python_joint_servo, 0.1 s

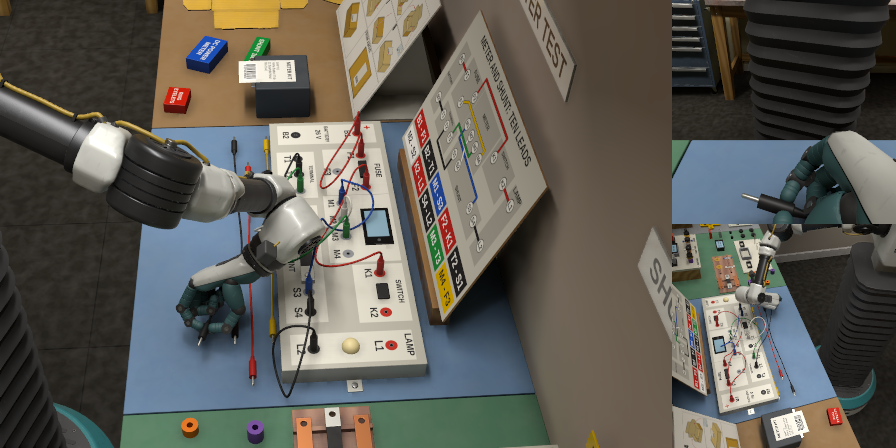R joints -38 76 80 114 -94 -103, 47 -522 25, -58 4 -82, -3 100 6, 1, tips 17 35 106, 19 56 108, 6 44 64, -10 42 57, -22 41 52. Torso joints 462. Base. Camera -770 -922 1131, 70 17 -69, 27 -96 3
arm.servo_j([-0.656, 1.326, 1.401, 1.998, -1.642, -1.793])
arm.gripper.move(0.001)
arm.move_thumb(0.017, 0.035, 0.106)
arm.move_index(0.019, 0.056, 0.108)
arm.move_middle(0.006, 0.044, 0.064)
arm.move_ring(-0.010, 0.042, 0.057)
arm.move_little(-0.022, 0.041, 0.052)
torso.move(0.462)
base.move(0.000, 0.000, 0.000)

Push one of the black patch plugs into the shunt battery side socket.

arm.gripper.move(0.000)
arm.move_thumb(0.017, 0.038, 0.104)
arm.move_index(0.019, 0.052, 0.106)
arm.move_middle(0.006, 0.045, 0.064)
arm.move_little(-0.021, 0.040, 0.052)
